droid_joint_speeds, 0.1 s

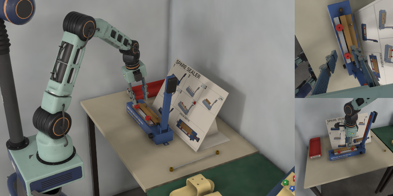R joints -18 22 8 106 -8 40 124, 511 205 967, 21 5 -98, 98 -7 20, 44. Torso joints 332. Camera -348 -1347 1979, 44 75 -50, 87 -50 0

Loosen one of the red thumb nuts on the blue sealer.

[-0.50, 0.55, -0.32, -0.93, 0.26, 0.81, 1.68, 0.68, -0.002]
